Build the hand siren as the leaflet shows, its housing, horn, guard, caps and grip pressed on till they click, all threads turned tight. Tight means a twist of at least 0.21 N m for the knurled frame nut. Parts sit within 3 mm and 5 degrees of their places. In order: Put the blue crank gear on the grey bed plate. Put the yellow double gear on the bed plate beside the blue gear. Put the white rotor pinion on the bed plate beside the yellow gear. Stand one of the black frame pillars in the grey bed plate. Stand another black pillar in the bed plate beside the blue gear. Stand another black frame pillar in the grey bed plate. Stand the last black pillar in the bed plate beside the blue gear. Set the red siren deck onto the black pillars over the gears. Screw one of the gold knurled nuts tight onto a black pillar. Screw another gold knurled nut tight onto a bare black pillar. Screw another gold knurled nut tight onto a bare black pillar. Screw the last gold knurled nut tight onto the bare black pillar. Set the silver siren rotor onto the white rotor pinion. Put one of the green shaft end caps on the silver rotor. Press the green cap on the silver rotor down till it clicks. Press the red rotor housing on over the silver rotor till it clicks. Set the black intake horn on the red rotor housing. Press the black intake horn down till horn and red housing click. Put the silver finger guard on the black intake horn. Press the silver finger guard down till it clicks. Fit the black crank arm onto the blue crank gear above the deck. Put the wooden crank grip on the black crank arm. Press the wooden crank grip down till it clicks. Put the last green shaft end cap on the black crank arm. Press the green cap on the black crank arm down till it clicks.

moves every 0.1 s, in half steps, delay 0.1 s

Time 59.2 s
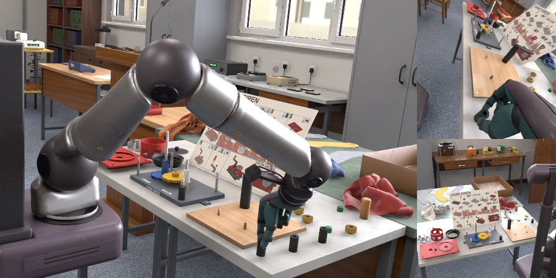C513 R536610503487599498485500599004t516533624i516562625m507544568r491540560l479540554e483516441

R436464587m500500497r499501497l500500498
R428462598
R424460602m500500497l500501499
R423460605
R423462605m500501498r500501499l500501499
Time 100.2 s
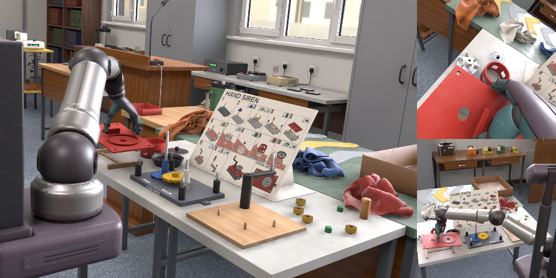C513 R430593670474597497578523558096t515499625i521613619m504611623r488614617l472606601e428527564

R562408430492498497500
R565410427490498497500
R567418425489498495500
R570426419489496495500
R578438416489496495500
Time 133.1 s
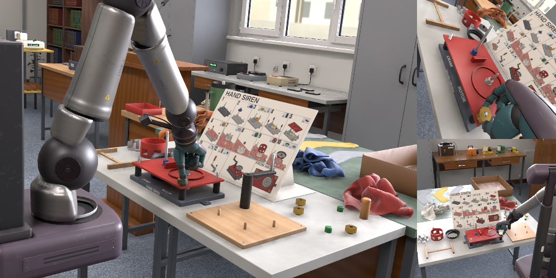C513 R489604575500600500527500596007t505533622i518565624m507545563r490543556l478542551e458487495

R502498498500518500500
R500498498500518500500
R502498498498518500500
R500498498498518498500t524546470i509456473
R502498498500516498500
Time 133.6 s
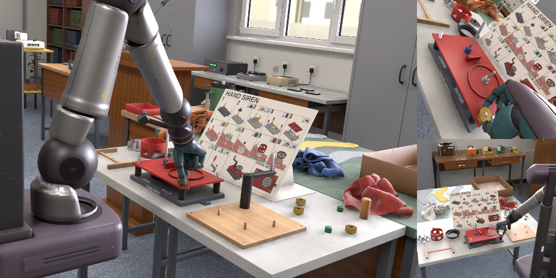C513 R489604576499600500538501593007t505532622i518564624m507545563r490543556l478542551e453486499

R501498496500514498500
R501498496500512500500
R500498498500496500500
R500498498500494500500
hold
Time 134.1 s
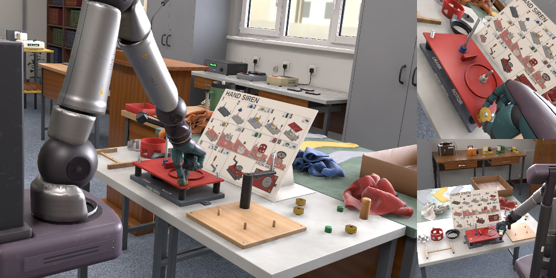C513 R489604576500600500542500591007t505532622i517564624m507545563r490543556l478542551e452486499

hold
hold
Rt516529488i504473489
Rt502503500i500497500
Rt501499500i501502500
Rt501498499i501505500
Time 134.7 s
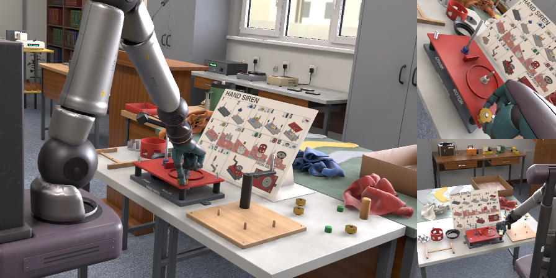C513 R489604576500600500541500591010t503529623i516564624m507545563r490543556l478542551e452486499

Rt504488500i500511501m500499502r500499502l500499501
R499496496t508481501i499519501m500499506r500499504l500499504
R511488489t509485502i499513501m500498507l500499503
R526480479t506494501i499503500m500499507r500499506l501499505
R552482461t504501501m500500505r500500504
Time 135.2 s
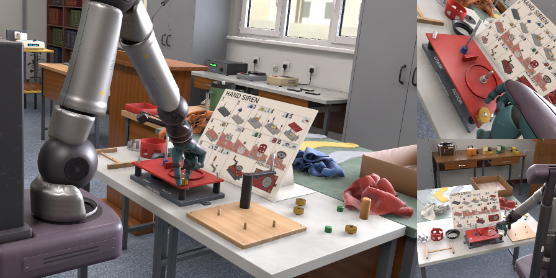C513 R490603575500600499541500591036t512512624i515583625m507543569r490542560l478540554e451486498

R572490449m500501504r500500503l500500503
R592496434r500500502l500500502
R604498428500498500500r500500502
R611498423
R613498423500496500500r500499501l501500501
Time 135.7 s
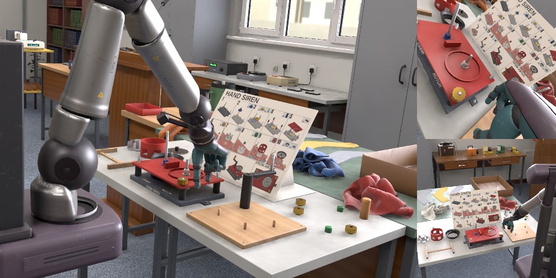C513 R508601563500600499541501591033t515514624i515579625m507544574r490541565l478540558e458487491

R615500423r500499501
R618500427502496500500
R621502434
R624504442
R625508452500498500500
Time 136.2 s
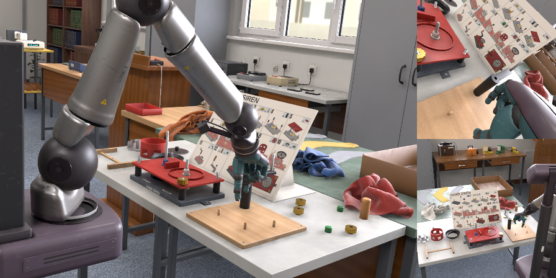C513 R534601548500600500539500592033t515514624i515579625m507544574r490540566l479540559e472492485

R628510462
R632512473500498498500
R633514485e585558516
R633516497
R632518508
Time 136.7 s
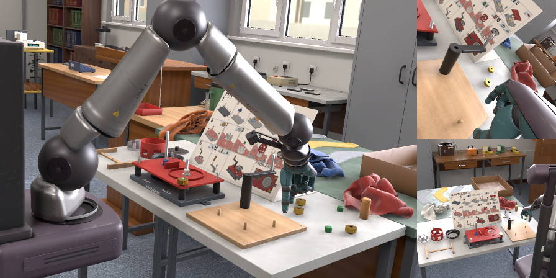C513 R563604541500600500537500593033t515514624i515579625m507544574r490540566l479540559e490504486

R629520514
R625520516
R615516516
R599514514
R574514511
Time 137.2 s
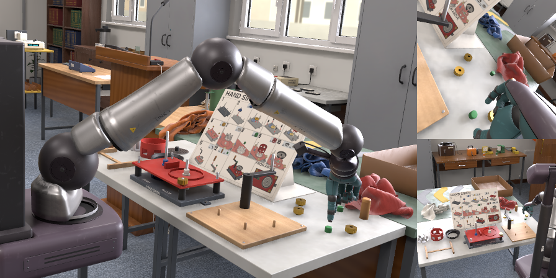C513 R590608544500600500537500593033t515514624i515579625m507544574r490540566l479540559e507523493

R551514508
R529508504
hold
hold
hold
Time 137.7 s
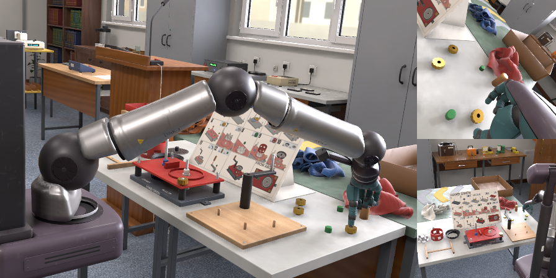C513 R599611545500600500537500593033t515514624i515579625m507544574r490540566l479540559e512531495

R498510500t500505500i500495500
R498522502500498500500
R496532502t500505500i500495500
R496530502t500504500i500495500
R496524502t500504500
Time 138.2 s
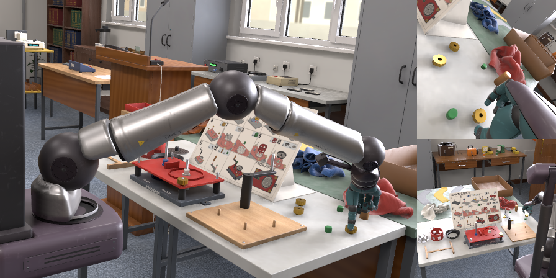C513 R599615546500600500537500593024t515519625i515573625m507544574r490540566l479540559e513533495

R498516500t500504500i500496500
R498508500t500504500i500495500
Rt500505500
Rt500505500i500495500
Rt500505500i500495500
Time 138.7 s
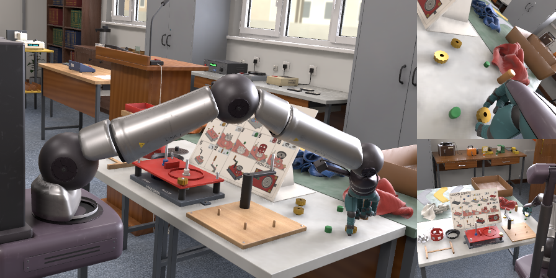C513 R599618546500600500537500593014t515526625i515567625m507544574r490540566l479540559e513534495

Rt500505500i500495500
Rt500503499i500497499
Rt501510497i502491497m500500498r500500498l500500499
R498496500t501516495i502485495m500500497r500500497l500500497
R488482503t501517495i502484495m500500497
R473466509t501517495i502483495m500500497r500500497l501501498
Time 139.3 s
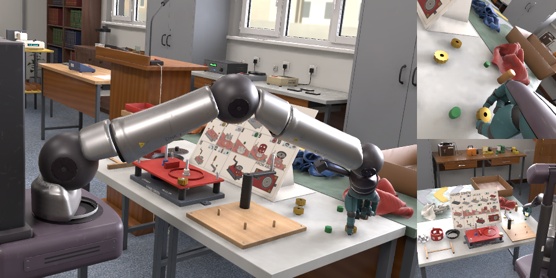C513 R599618546500600500537500593011t515528624i515565625m507544572r490540563l478540557e513534495

R448454521500496500500m500500497r500500497l501501498
R425450530500492500500m500500497l501501498
R404446538500490500500m500500497r500500497l500500498
R392440542500488500500
R387438545500488500500m500500497r500501497l500500498
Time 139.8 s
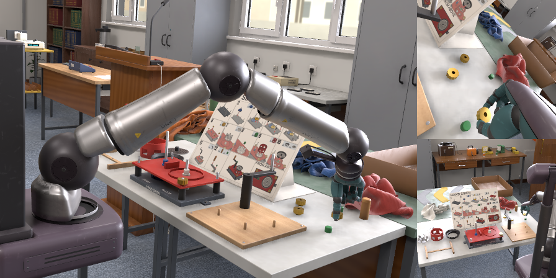C513 R586608552500600500533500594011t515528624i515565625m507544567r490540560l479541554e503518495

R385436547500486500500
R383438547500486500500m500500497r500501498l500501498
R383438547500486502500
R383442547500486502500
R383446551498488502500m500501499r500501499
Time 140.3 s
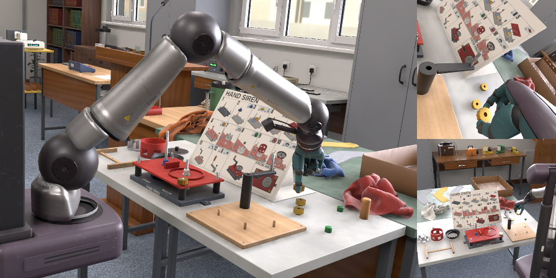C513 R561595562501600500523500597011t515528624i515565625m507544564r490541557l478541552e488502495

R382452555498488500500
R382458559500486500500
R383468563500486500500
R386482569500486502500
R393504576500488502500
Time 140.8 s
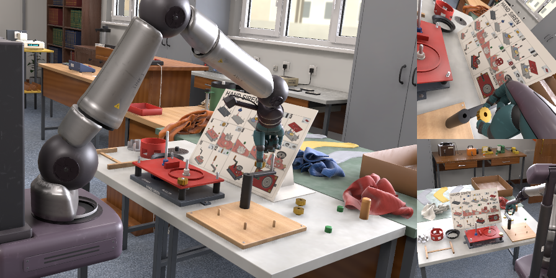C513 R535586575501600500513500599011t515528624i515565625m507545563r490542556l478542551e473493497

R405524581500488500500e484500536
R421536575500488500500e499506540
R434538567500490500500
R452534548502492500500
R466528535502494500500
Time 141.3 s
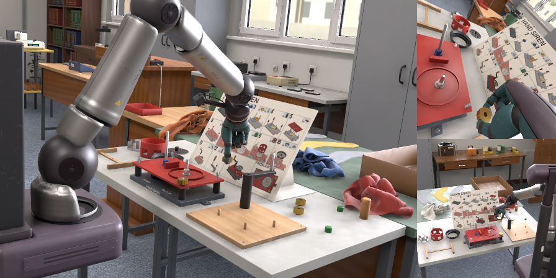C513 R517591591500600499505501600011t515528624i515565625m507545563r490542556l478542551e473494505

R482516518
R491506507
hold
hold
hold
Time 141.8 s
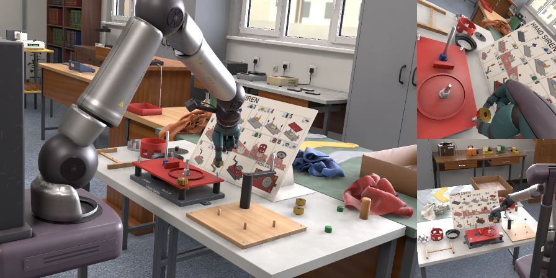C513 R513595595500600500503500600011t515528624i515565625m507545563r490542556l478542551e474495506

hold
hold
hold
R502498498
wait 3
R499506496
R498512496
R498518496502500500500
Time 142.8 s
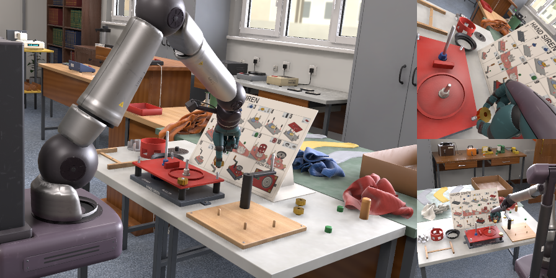C513 R514596595500600500503500600011t515528624i515565625m507545563r490542556l478542551e474495506

R498516498
R498516498
R498514498
R498514498
R500514498
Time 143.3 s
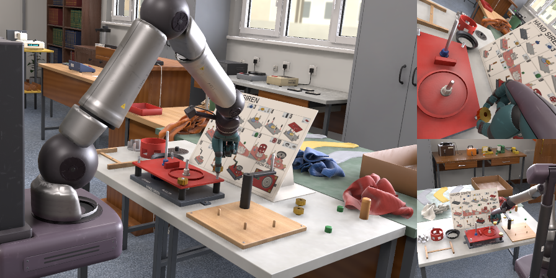C513 R513599595500600501503499600011t515528624i515565625m507545563r490542556l478542551e477496507

R500516498
R500514498
R500512498
R500508498
hold
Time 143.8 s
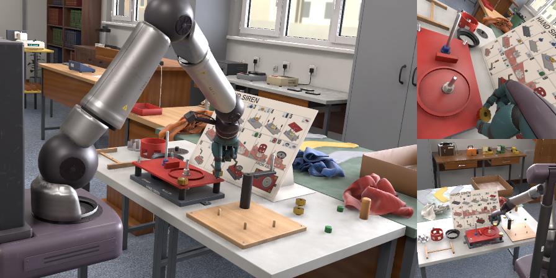C513 R513603595500600501503499600011t515528624i515565625m507545563r490542556l478542551e479498507

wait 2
Rt501508498i502491498
R498496498t500499500i500499500
R492494503t500498500i500502500
R482496504t500496500i500504500
R464498488t500495500i500506500m500499503r500499502l500499501
R457500465t500496500i500505500m500499507r500497503l500499504
